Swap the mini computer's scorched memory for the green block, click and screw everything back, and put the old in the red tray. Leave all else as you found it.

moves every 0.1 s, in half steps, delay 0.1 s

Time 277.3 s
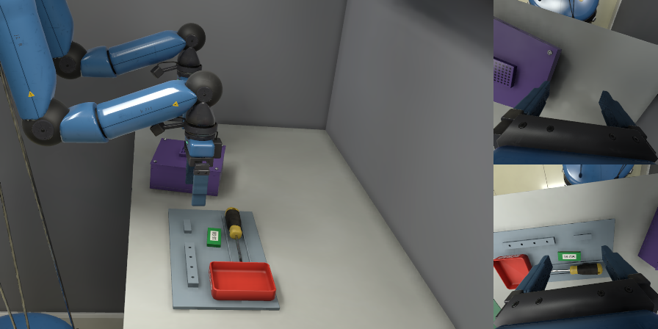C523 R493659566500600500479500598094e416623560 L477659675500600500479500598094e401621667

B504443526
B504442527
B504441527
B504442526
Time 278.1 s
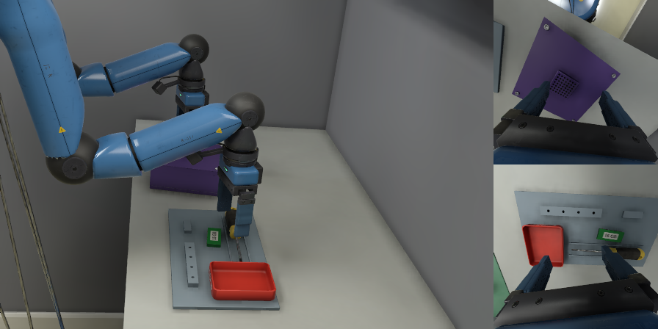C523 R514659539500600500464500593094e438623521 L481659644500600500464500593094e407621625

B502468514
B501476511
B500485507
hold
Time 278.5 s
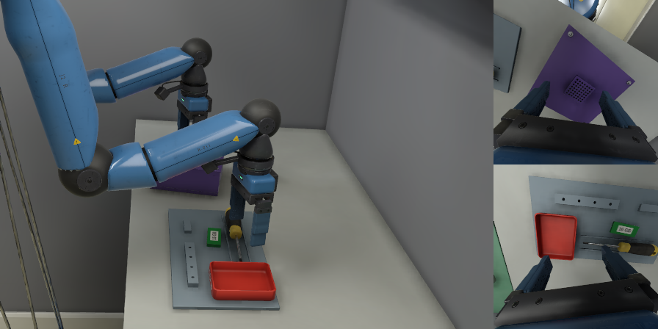C523 R520659532500600500460500592094e446623511 L483659636500600500461500592094e410621613

hold
hold
hold
hold
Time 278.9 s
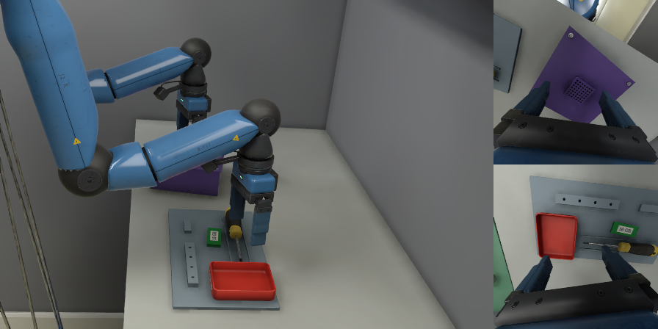C523 R519659533500600500460500592094e447623510 L483659637500600500460500592094e410621611

hold
hold
hold
hold
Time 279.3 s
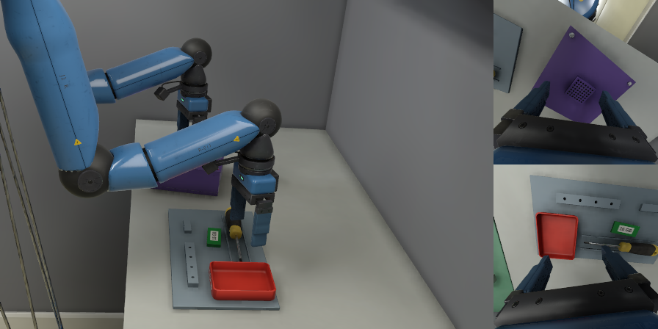C523 R520659532500600500460500592094e447623510 L483659636500600500460500592094e410621611

hold
hold
hold
hold
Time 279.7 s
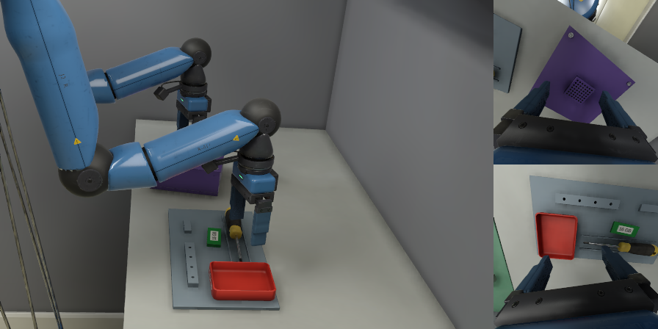C523 R520659533500600500460500592094e447623510 L483659636500600500460500592094e410621611

hold
hold
R506484508511484499460 L510504480500490500460
R516466517524468496460 L521510454500476500460
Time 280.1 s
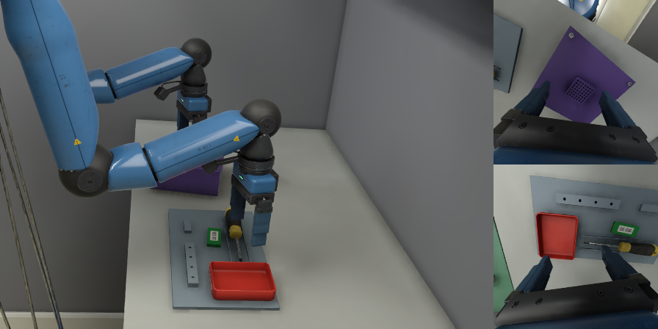C523 R520659533500600501459499591094e447623510 L483659636500600500459500591094e410621611

R528446527536450490460 L534514431500466500460
R534432533547434482500 L541518416500458500500
R538420536552426477500 L545520409500454500460
R537414538554424472500 L545520407501454498500
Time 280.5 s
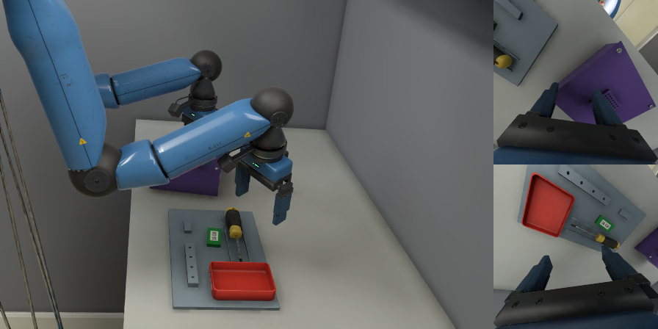C523 R526646539503595531424482562094e451622508 L491663620500600500436500577057e413620608

R535414539551424467500 L545520407499454498500
R533414537550426462467 L545520409498452499500
R532416534547430459500 L545520409498452499500
R529422529543438458500 L545520407501452498500
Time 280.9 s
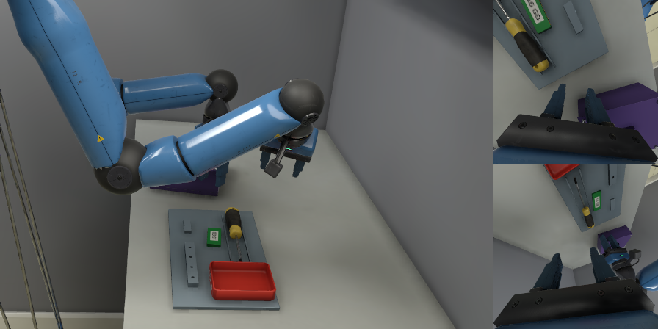C523 R534627547497576565400492504054e462618505 L501668600500600500413500549039e421618602

R523440523533454466500 L545520407501452498500
R515460515524470476500 L545518409498454499500
R506480508512486487500 L542518410498454499500
R501494502504496495500 L541518416499456498500
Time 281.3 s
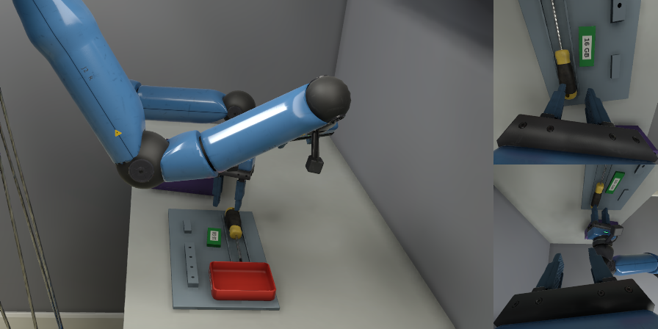C523 R538615551490561579405518474049e472613504 L511672579499600500401499516039e431612594

L532514432499464498500
L524508453498476499500
L513502475500488500500
L504500493
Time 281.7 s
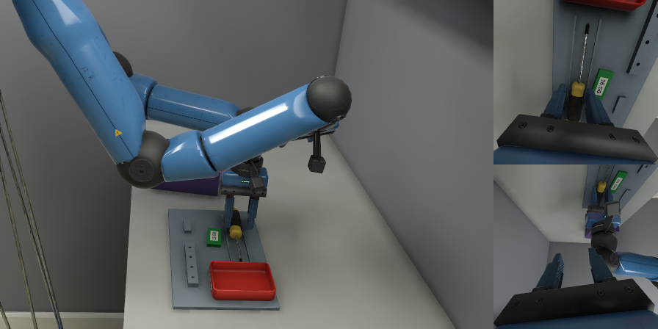C523 R538615552490561579405519474049e472613504 L517675566500600500400500492039e441603587

hold
hold
hold
hold
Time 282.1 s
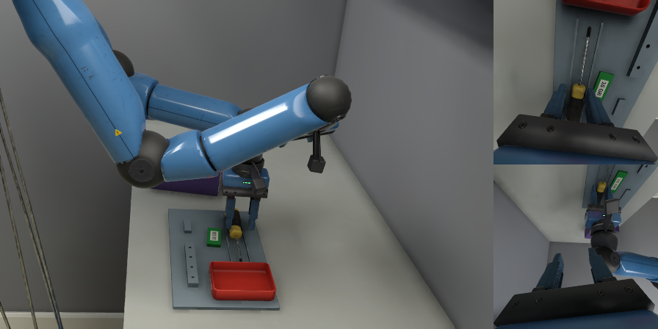C523 R538615552490561579405519474049e472613504 L518675565500600500400500491039e442602586

hold
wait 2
L494512500498496499500
L487526501498492499500
L490530499500494500500
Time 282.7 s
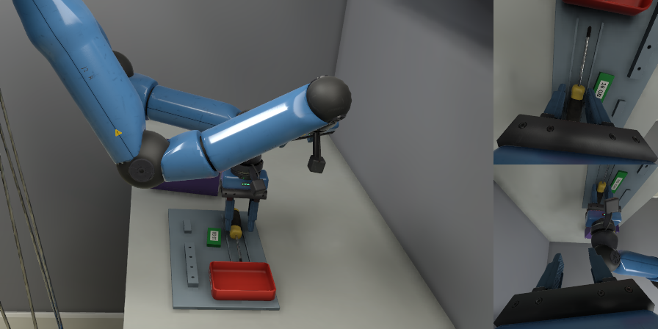C523 R538615552490561579405519474049e472613504 L517677565500600500401500489039e441603586

L496526499
L500514500
hold
L498502499500500500462
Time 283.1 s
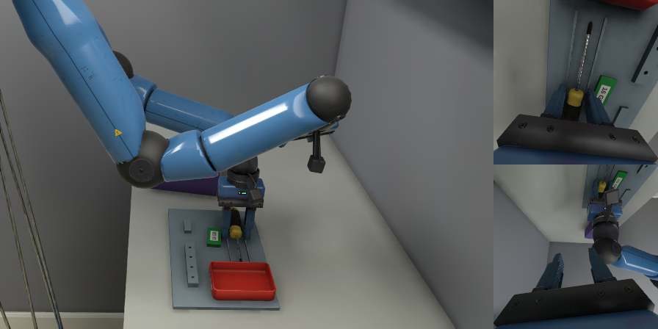C523 R538615552490561579405519474049e472613504 L516681565500600500401500488039e441603586

hold
hold
hold
hold
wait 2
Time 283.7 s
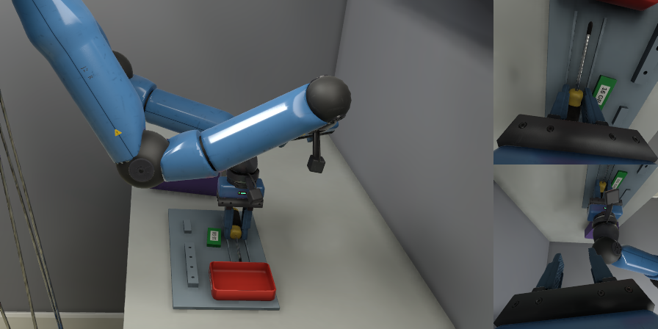C523 R538615552490561579405519474049e472613504 L516681565500600500401500488026e441603586

hold
R500494500 L500496500
R500482500e498482499 L500482500e498484499
R500464500e498464499 L500464500e500464500
R498452499e500456500 L500452500e500456500
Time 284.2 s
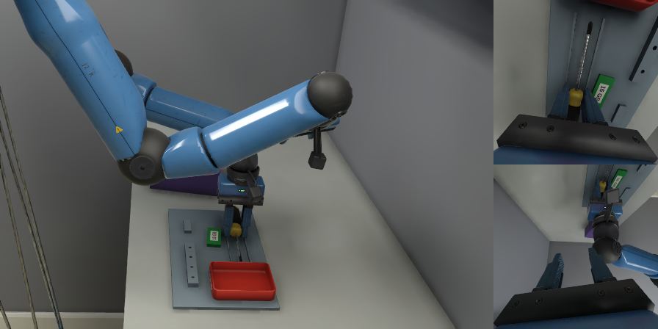C523 R539612552490561579405519474049e472612504 L516679565500600500401500488026e441602586

R496450499e502458501 L498450499e498460501
R498454499e500460500 L500452500e498462501
R500466500e498462499 L500464500e502460501
R500484500e494474500 L500484500e502468499
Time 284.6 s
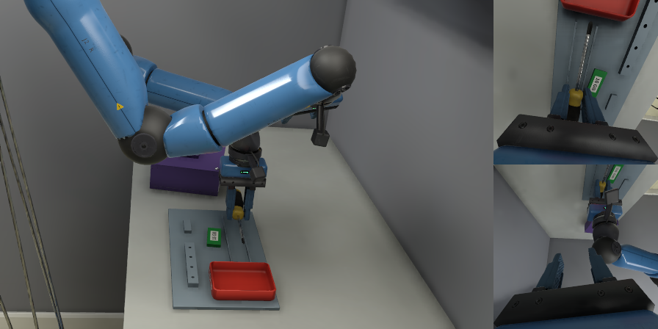C523 R538602552490561579405519474049e472602504 L516668565500600500401500488026e441593586

hold
hold
L500498500
hold
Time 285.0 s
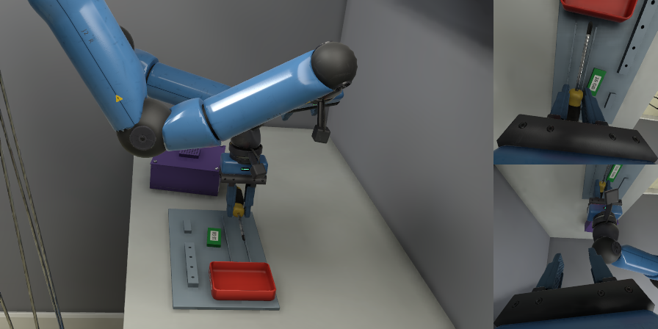C523 R538601551490561579405519474049e472599504 L516668565500600500401500488026e441589586

hold
L498488499496514499500
L499474498492532498500
L501458498488554497500
L501444496483574493500
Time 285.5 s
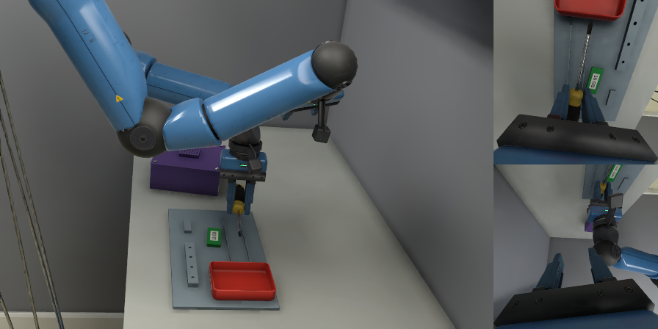C523 R538601551490561579405519474049e472599504 L516665565501600497400501499026e439590587

L501436496480588488500
L501432498480598482500
L502432507482600476500
L506434514484598470500
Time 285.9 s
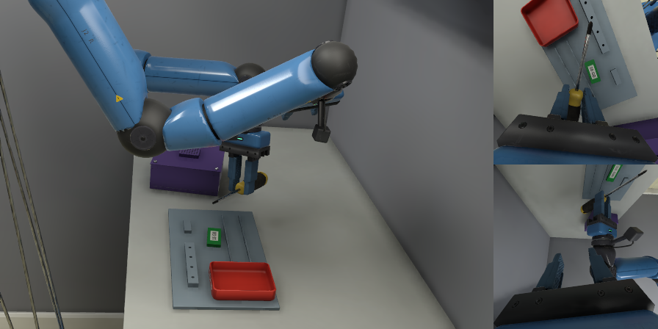C523 R538601552490561579405519474049e472599504 L516651564503598482420514559026e436594591

L511444528487596465500
R499500502 L513458543488594461500
R496510515499496502500 L512474553489594457500
R491522533499492502500 L515484558493592452500
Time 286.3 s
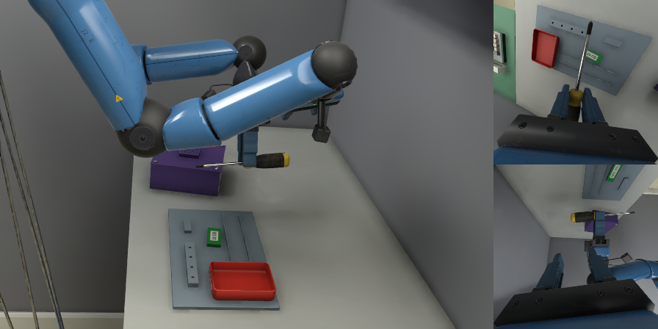C523 R538601552490561579405519474049e472599504 L518639570510594466486535593026e434596597

R486534550498486501500 L516492561496590447500
R482546563495482503500 L516494561498588443500
R482550572495480503500 L515498556501580444500
R482550570495480503500 L512498551503570447500
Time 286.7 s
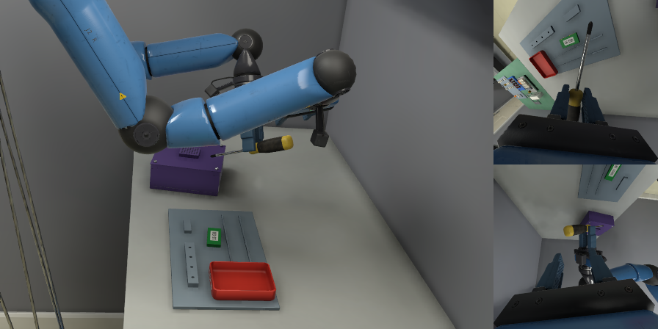C523 R535608562481562576408516464049e472599508 L522637583518586453560529575026e432597606

R484542556495484503500 L510498538504554457500
R489528538496488501500 L507498525504538470500
R493514519 L502498513503520482500
R496504505500498500500
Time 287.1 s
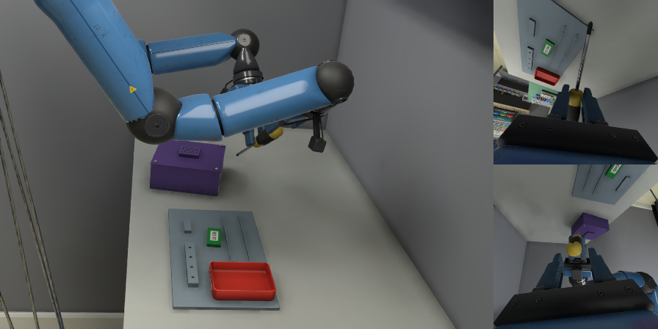C523 R532618575470564571413513452049e474597515 L524637593523581446590502543026e432597610

hold
L501498498
L500498500500502500500
hold
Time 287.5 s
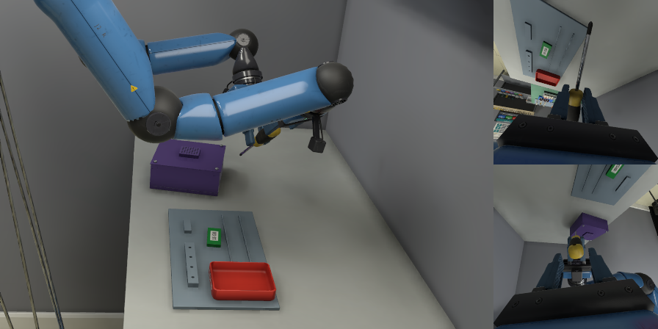C523 R532618575470564570414513451049e474597515 L524637593525580446591500541026e431597611

B499499503
B496497515
B492493532
B489491543
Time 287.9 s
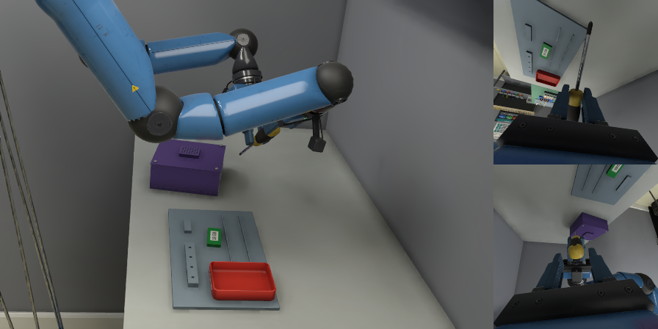C523 R531618577468564570415513450049e474597516 L523637595525580446591500541026e430597611

B489492541
B492495527
hold
hold
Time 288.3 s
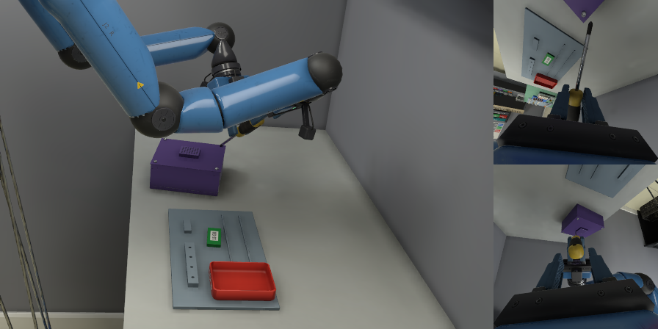C523 R523618588461564566421513440049e474597521 L513636605531580449586499552026e419597611

hold
hold
hold
hold
